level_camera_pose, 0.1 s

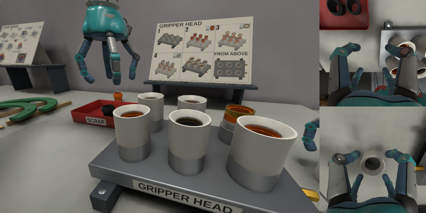R 325 162 166, 0 100 1, -49 -1 87, 75, tips 0 -44 123, 44 0 123, 0 44 123, -44 0 123. L -108 37 293, 0 100 0, 88 0 48, 75, tips 0 44 123, 44 0 123, 0 -44 123, -44 0 123. Base. Head 34 21. Camera 216, 0 35 94, 100 0 0
R581540292500600501451499587075t500500500i500500500m500500500r500500500 L473509323500600500588500548075t500500500i500500500m500500500r500500500 B500500500 E500500

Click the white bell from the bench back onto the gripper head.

R581545292500600501451499587076m500501500 L473509323500600500588500548076m500499500r499500500
